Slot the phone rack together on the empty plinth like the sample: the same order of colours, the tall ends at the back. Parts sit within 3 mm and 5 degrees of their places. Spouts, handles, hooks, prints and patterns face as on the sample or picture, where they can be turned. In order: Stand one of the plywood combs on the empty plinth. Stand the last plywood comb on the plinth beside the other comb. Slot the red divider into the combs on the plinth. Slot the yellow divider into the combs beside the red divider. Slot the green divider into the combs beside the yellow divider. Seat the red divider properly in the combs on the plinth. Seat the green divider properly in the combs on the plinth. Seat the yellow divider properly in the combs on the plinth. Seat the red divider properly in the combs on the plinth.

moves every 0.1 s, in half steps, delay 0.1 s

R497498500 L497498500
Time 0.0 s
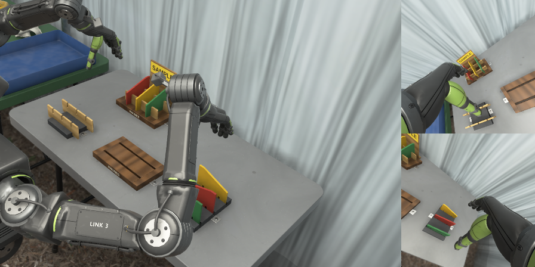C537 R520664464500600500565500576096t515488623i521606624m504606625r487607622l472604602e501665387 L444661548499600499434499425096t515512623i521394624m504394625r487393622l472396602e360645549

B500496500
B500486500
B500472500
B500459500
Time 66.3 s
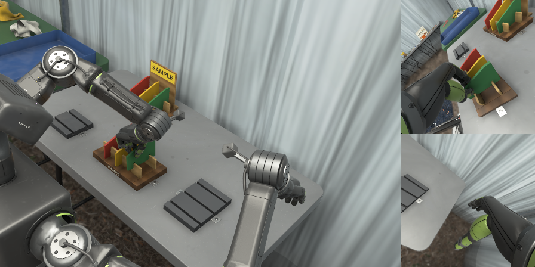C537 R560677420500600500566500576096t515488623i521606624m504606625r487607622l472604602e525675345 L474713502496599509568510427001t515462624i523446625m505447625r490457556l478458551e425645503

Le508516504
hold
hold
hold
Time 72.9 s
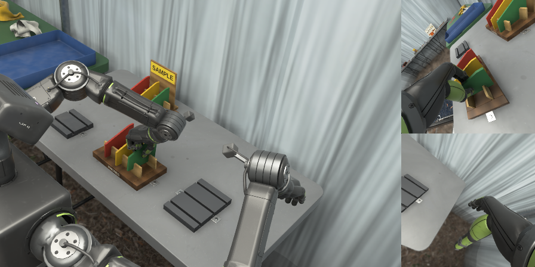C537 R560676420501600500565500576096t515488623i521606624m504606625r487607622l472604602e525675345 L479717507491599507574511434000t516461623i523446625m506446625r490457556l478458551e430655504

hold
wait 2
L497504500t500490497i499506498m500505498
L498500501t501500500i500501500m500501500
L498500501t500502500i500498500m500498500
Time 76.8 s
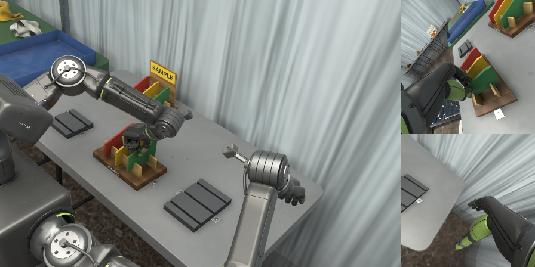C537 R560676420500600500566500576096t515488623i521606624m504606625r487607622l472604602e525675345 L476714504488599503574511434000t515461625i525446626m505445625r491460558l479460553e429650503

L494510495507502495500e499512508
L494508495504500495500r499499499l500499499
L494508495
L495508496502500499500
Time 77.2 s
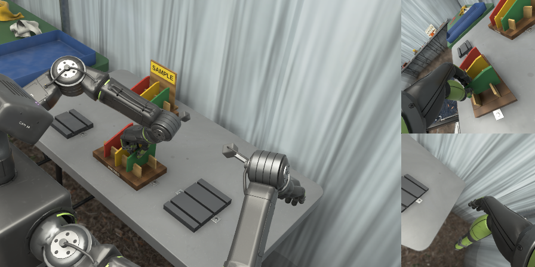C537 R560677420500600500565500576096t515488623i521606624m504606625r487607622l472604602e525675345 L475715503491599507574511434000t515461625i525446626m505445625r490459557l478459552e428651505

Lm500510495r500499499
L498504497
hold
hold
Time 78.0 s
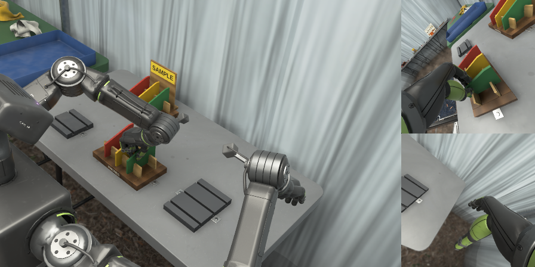C537 R560677420500600500565500576096t515488623i521606624m504606625r487607622l472604602e525675345 L475717503492599508574512434000t515461625i525446626m506445625r490458556l478458551e428652505

L497514500497500502500
L499516498
hold
hold
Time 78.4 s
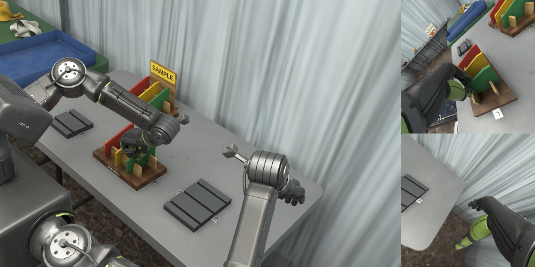C537 R560676420501600500566500576096t515488623i521606624m504606625r487607622l472604602e525675345 L475718503491599507574512434000t515460624i525446626m506445625r490458556l478458551e429653505

L497510500
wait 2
L496504498497502502500
L496500498
L496502498497500502500
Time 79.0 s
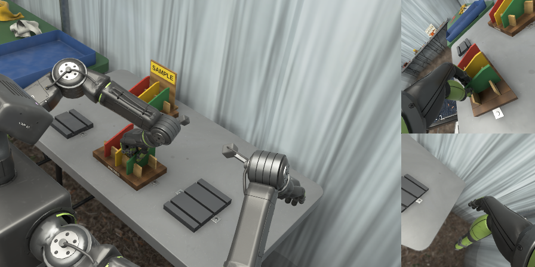C537 R560677420500600500566500576096t515488623i521606624m504606625r487607622l472604602e525675345 L475718503490599506574512433000t515461625i525446626m506445625r490458556l478458551e429653505

L496504498i496514494r500499499
L497506500
L497510500498500501500
L497512500
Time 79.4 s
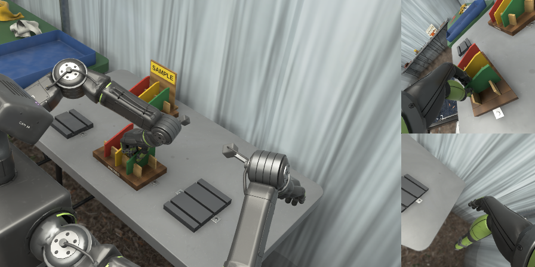C537 R560676420500600500566500576096t515488623i521606624m504606625r487607622l472604602e525675345 L475718503489599505574512434000t515460624i524446626m506445625r490457556l478458551e429654505

L497512500
L497512500
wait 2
L496508498t501488496i498507497m500505498
L496502498t500499500i500501500m500501500
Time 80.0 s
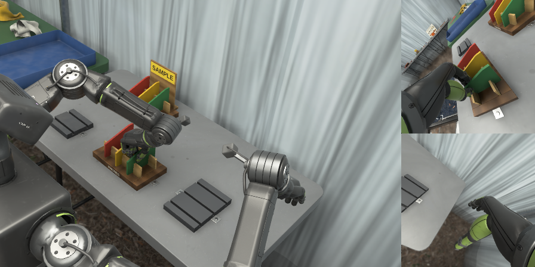C537 R560676420501600500565500576096t515488623i521606624m504606625r487607622l472604602e525675345 L475718503489599505574512434001t515461625i524445626m506445625r490457556l478458551e429654505

L497502500t500502500i500498500m500498500
Lt500504500i500496500m500496500
L497500500t500510499i500490500m500490499r500501502l500501502
L497494500t500510499i499490499m500491500r500503503l500501504
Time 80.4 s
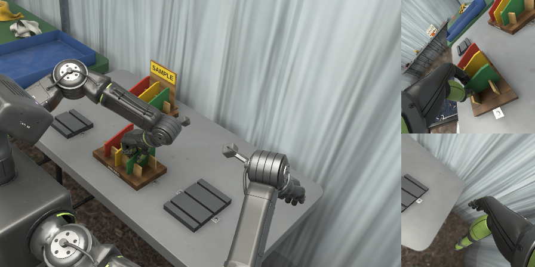C537 R560677420500600500565500576096t515488623i521606624m504606625r487607622l472604602e525675345 L475718503488599505574512433011t515466625i524440626m506440625r490457556l478459552e429654505

L497486500t500506500i499494500m500495501r500502506l500501503
L497474500m500499501r500501504l501501505e498478490
L497452500e494456477
L495434503r500500502l501501504e487446475
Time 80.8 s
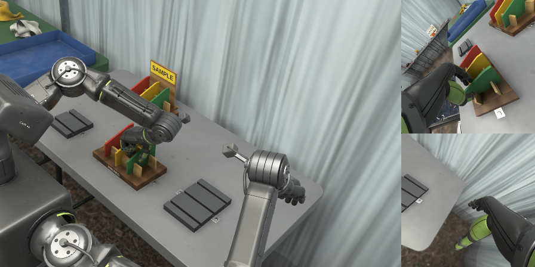C537 R560677420500600500565500576096t515488623i521606624m504606625r487607622l472604602e525675345 L475713502489599505574512433023t515472625i523434626m506434626r490460562l479460557e428649503

L479432522499502498500r500500502l500500502e469448495
L459442543498502497500r500500502e450446508
L441470566499502496500r500500502l500500501e436454523
L433494574499502496500r500500502e430474537
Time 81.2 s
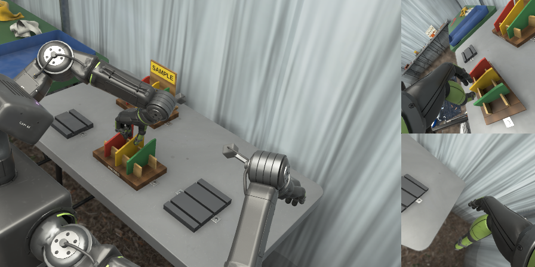C537 R560677420500600500565500576096t515488623i521606624m504606625r487607622l472604602e525675345 L468702511491599504573510432023t515472625i523434626m506434626r490460564l478461559e417638504

L440512567r500500502e438492541
L453520555499502498500
L470520533
L484518516
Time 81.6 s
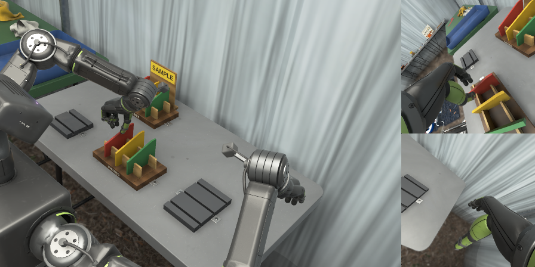C537 R560676420500600500565500576096t515488623i521606624m504606625r487607622l472604602e525675345 L458705523493600503572508431023t515472625i523434626m506434626r490460566l479461560e407637512

L492508506502500499500
hold
L497498500
hold
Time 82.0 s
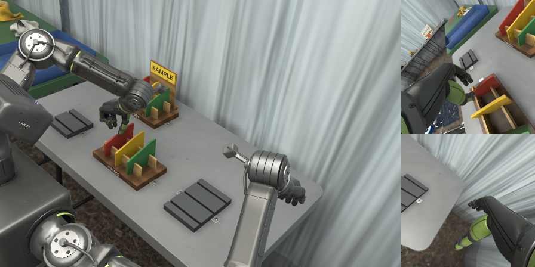C537 R560677420500600500566500576096t515488623i521606624m504606625r487607622l472604602e525675345 L457707524493600504572508431023t515472625i523434626m506434626r490460566l479461560e406638513

L497500500
L497508500
L497518500
L498532501
L498540501t500498500i500502500m500502500
